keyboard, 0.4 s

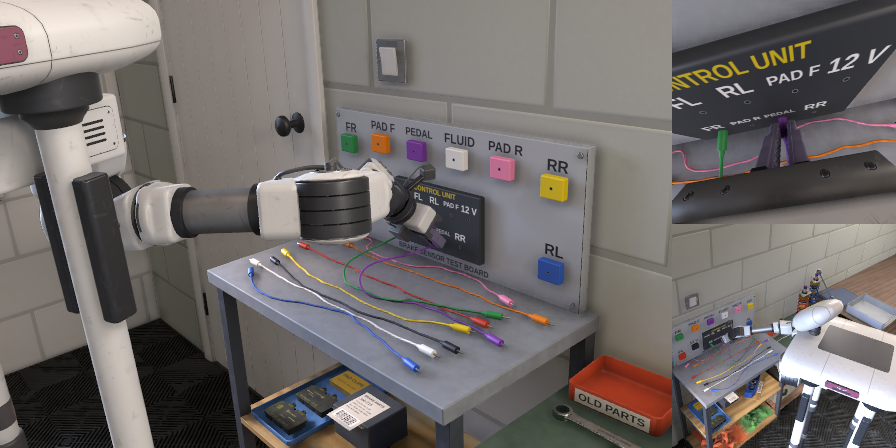R 161 502 1249, 55 71 43, 62 0 -79, 11. Camera 572, -2 34 94, 100 7 0

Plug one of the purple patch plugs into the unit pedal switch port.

> s1 z16
